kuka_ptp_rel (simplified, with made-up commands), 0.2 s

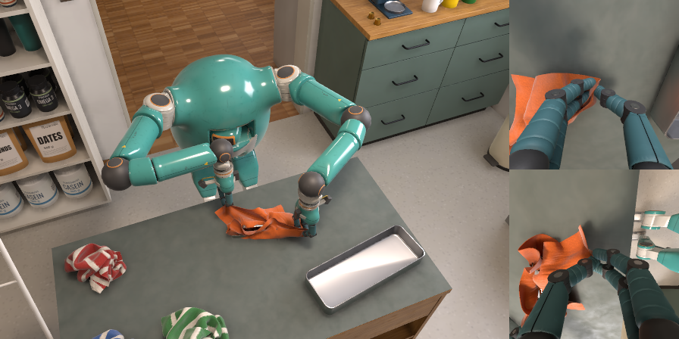R joints 114 60 -71 129 94 -89 -86, 394 -90 899, 9 1 -100, -100 -1 -9, 0, tips 0 1 144, 12 6 143, -12 2 146. L joints 119 51 -80 81 -80 89 66, 578 107 904, -1 -1 -100, 98 18 -1, 0, tips 0 6 146, 12 -6 148, -12 -8 148. Torso joints 382. Base. Camera 1274 -280 2101, -62 20 -76, 32 95 -1

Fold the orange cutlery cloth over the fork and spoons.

; hold
